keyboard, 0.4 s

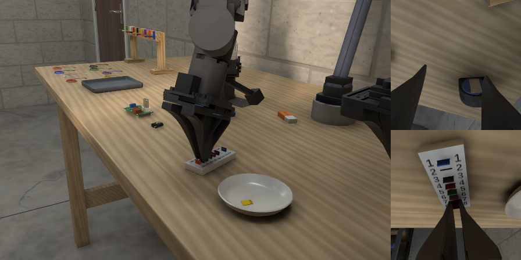R 16 233 514, -24 93 -27, 77 1 -64, 10. L 236 144 296, 1 100 4, 64 2 -77, 75. Camera 260, 1 35 94, 100 -2 0

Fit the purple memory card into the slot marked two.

R> d3 r24 w1 k1 x4
